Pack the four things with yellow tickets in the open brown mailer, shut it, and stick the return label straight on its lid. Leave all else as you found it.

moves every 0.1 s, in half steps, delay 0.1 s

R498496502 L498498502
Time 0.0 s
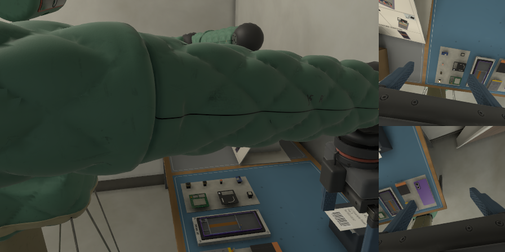C525 R552600353500600500509500400110e444520290 L536608499500600500509500400110e493579615

E509501
E532503
R496496502 E565505
E599508
E626510
E640511
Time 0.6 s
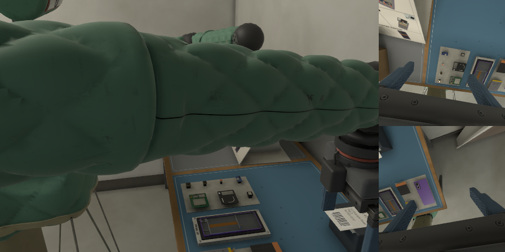C525 R552600353500600500508500400110e445520290 L536608499500600500509500400110e493579615

E639511
E622510
E593508
E556505
hold
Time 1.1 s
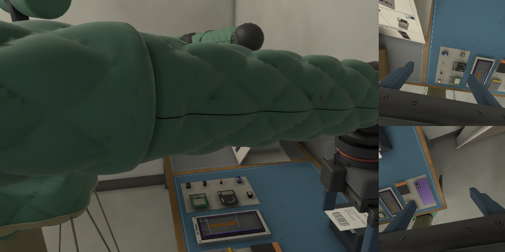C525 R552600353500600500508500400110e445520290 L536608499500600500509500400110e493579615

hold
hold
hold
hold
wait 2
B497504500
